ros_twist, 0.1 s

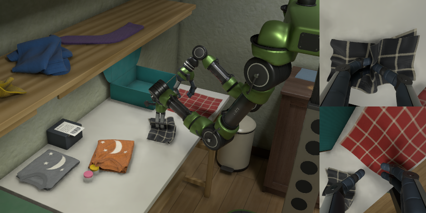R 557 -212 102, 0 0 -100, -70 -71 0, 36, tips 0 -27 145, 12 26 147, -12 26 147. L 577 5 26, -1 2 -100, 27 -96 -2, 0, tips 0 8 141, 12 -9 144, -12 -9 144. Base. Camera -133 1438 1040, 39 -78 -49, -89 -46 3

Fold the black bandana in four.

right_twist: {linear: {x: 0.000, y: 0.000, z: 0.000}, angular: {x: 0.00, y: 0.00, z: 0.00}}
right_gripper: {position: 0.036}
right_thumb: {thumb_x: 0.000, thumb_y: 0.000, thumb_z: 0.000}
right_index: {index_x: 0.000, index_y: 0.000, index_z: 0.000}
right_middle: {middle_x: 0.000, middle_y: 0.000, middle_z: 0.000}
left_twist: {linear: {x: -0.002, y: -0.013, z: 0.088}, angular: {x: -0.04, y: -0.01, z: 0.00}}
left_gripper: {position: 0.000}
left_thumb: {thumb_x: 0.000, thumb_y: 0.000, thumb_z: 0.000}
left_index: {index_x: 0.000, index_y: 0.000, index_z: 0.000}
left_middle: {middle_x: 0.000, middle_y: 0.000, middle_z: 0.000}
cmd_vel: {linear: {x: 0.000, y: 0.000}, angular: {z: 0.00}}
